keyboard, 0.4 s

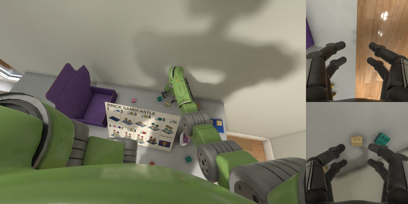R 122 797 440, -3 100 -5, -80 1 60, 45, tips 19 -31 147, 18 31 146, -18 30 146, -18 -30 146. L -496 659 28, 0 100 0, -17 0 -98, 46, tips 18 31 147, 18 -31 147, -18 -31 147, -18 31 147. Base. Camera 880, 0 89 45, 100 0 0

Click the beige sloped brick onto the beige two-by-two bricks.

R> d1 f23 x1
